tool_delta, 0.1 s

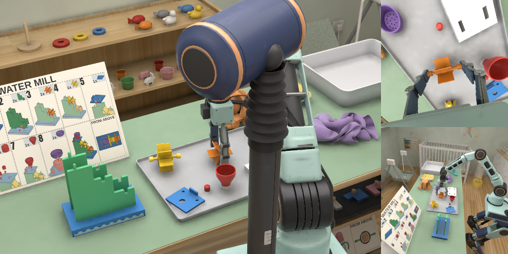R 50 1025 1465, 0 100 0, 24 0 -97, 92. Base. Camera 1070, -2 54 84, 100 3 0

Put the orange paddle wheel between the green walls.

R500500477500500500490
